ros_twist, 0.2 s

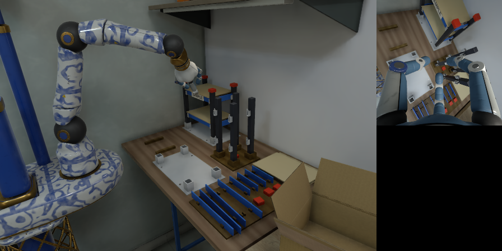R 545 -114 360, 54 41 -74, 62 -78 2, 38, tips 0 -29 146, 22 13 145, -22 13 145. Base. Camera -27 -1020 649, 47 79 -40, 84 -53 -7

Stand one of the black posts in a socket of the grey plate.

twist: {linear: {x: 0.171, y: -0.052, z: -0.095}, angular: {x: 0.23, y: -0.30, z: -1.23}}
gripper: {position: 0.047}
thumb: {thumb_x: 0.000, thumb_y: 0.000, thumb_z: 0.000}
index: {index_x: 0.000, index_y: 0.000, index_z: 0.000}
middle: {middle_x: 0.000, middle_y: 0.000, middle_z: 0.000}
cmd_vel: {linear: {x: 0.000, y: 0.000}, angular: {z: 0.00}}
